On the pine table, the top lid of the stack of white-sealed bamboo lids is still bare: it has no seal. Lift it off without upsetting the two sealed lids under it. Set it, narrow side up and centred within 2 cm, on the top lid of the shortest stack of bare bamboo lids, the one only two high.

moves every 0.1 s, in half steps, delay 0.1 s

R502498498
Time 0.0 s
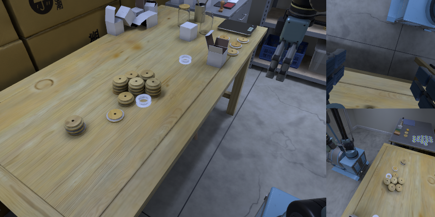C543 R587593397500600500447500415120

R490498499500502500500
R469498498500506500495
R443500500500512500500
R421502499500516502496
R403504500500520502500
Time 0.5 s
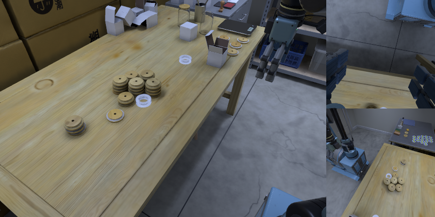C543 R576594397501600500440500420113

R393504497500522502496
R387506498500524502500
R387510498498524502496
R387512500499524504500
R385514500501522504496
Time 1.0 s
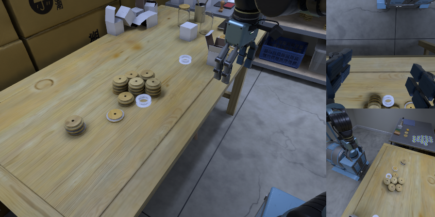C543 R547596397501600500425501434105

R385516498501522504500
R387518498498524502496
R389518499498524502500
R387520500498524502496
R387522498501524504500
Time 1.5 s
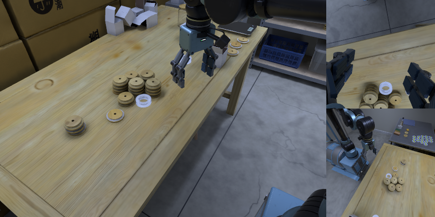C543 R517601397502600500413501451095

R387524498501524504496
R389526499498522502500
R389528499498522502500
R389530499500524502500
R389530499500524502500
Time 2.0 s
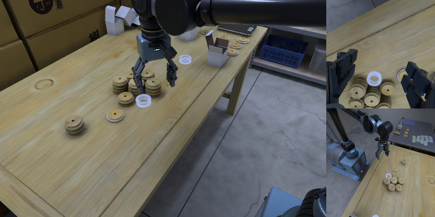C543 R487609396501600500404501471091

R389532501498524502500
R391532499499524504500
R391534499500524502500
R391536499500522502500
R391540501500522502500
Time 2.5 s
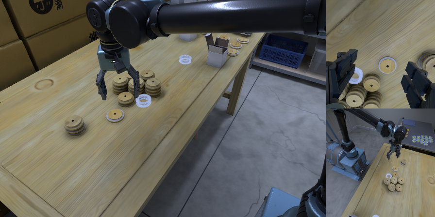C543 R458618396501600500400501491091

R393540501500524502500
R393542499500524502500
R395544499500524502500
R405542499498522502500
R415540500498518502500
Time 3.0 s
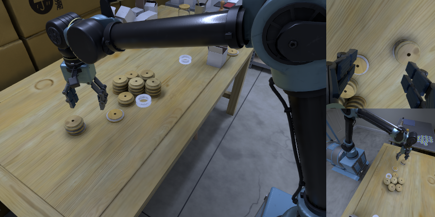C543 R431630396501600500401501513091

R436530501500514502500
R454522500500510502500
R476510499500506502500
R492504499
hold
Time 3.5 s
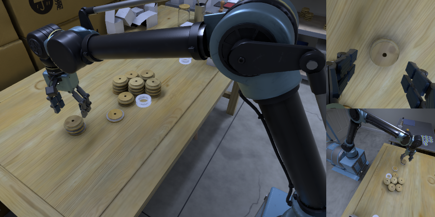C543 R420636396500600500402500521091

hold
hold
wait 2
R502494498
hold
hold
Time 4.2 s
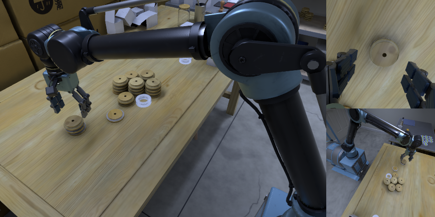C543 R420635396500600500402500521091

hold
R495510491
R490526483
R490542483
R497548490
R499540496
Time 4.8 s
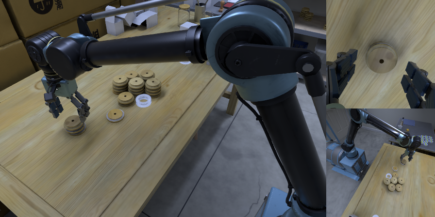C543 R418642394500600500402500521091

R502526500500502500491
R502514500
R502508500
hold
hold
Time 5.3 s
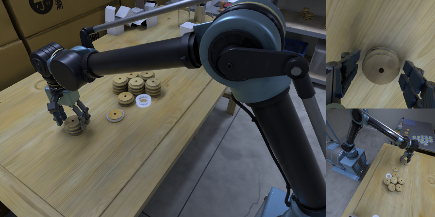C543 R418648394500600500402500522082

R500496498500500500478
hold
hold
hold
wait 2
R502486500
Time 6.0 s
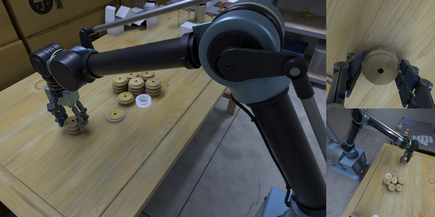C543 R418648394500600500402500522068

R502472500
R506452503
R511438509
R530430524
R548434542
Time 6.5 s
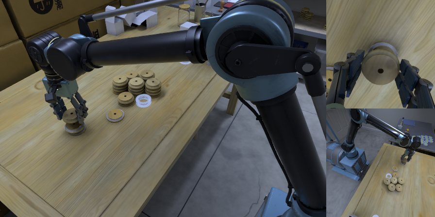C543 R421636396500600500402500522068

R567452561
R577476572
R584492579
R586498579502498500500
R586502579
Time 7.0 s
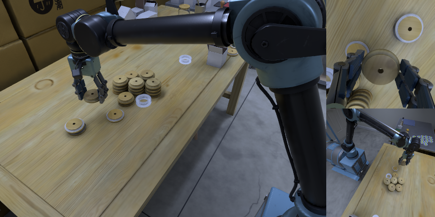C543 R440630414499600500402500521068

R584504577502500500500
R574508568
R565508558
R547510544
R532508530
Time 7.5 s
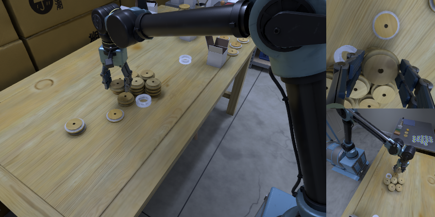C543 R458633431499600500402499521068

R516504514
hold
hold
hold
R502510500
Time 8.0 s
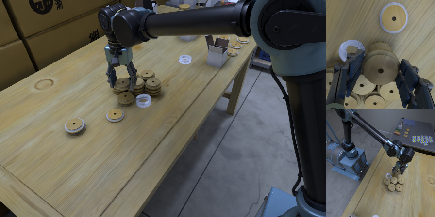C543 R460634433500600500402500521068

R504524501
R504538501
R502542500
R502542500
R502536500
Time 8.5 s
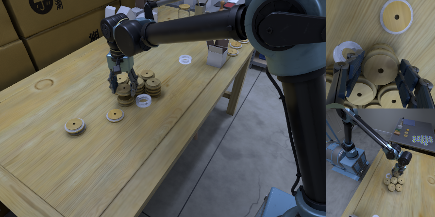C543 R460643433500600500402500521068

R502526500
R500516498
R502508498
R502504500
hold
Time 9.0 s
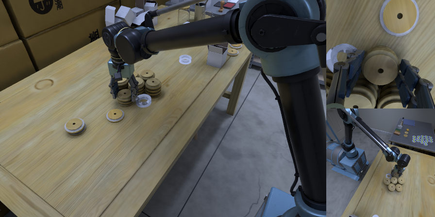C543 R460648433500600500402500521068

hold
R502500500500500500514
hold
hold
hold
R500488500
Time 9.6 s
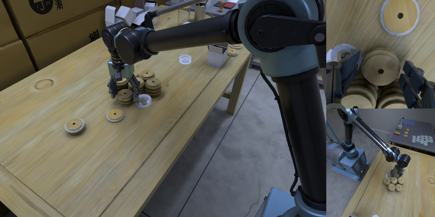C543 R460649433500600500402500521082

R500472500
R502448500
R504426497
R509414493500500500528
R518414483
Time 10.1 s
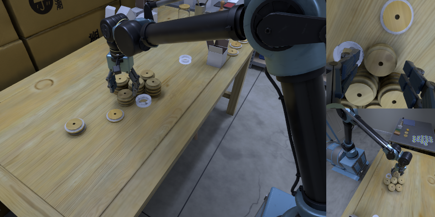C543 R460637433500600500402500521082

R525428476
R527450474
R520472481
R511486490
hold
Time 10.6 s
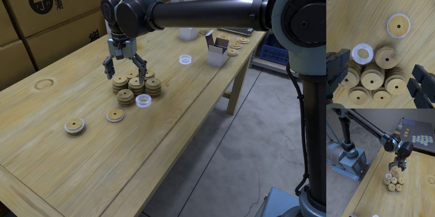C543 R465624428500600500402500521110

hold
hold
hold
hold
hold
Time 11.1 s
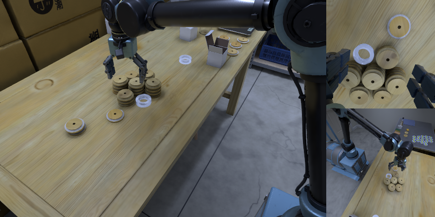C543 R465623428500600500402500521110

hold
hold
hold
hold
hold
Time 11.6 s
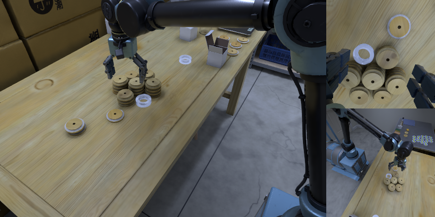C543 R465623428500600500402500521110

done
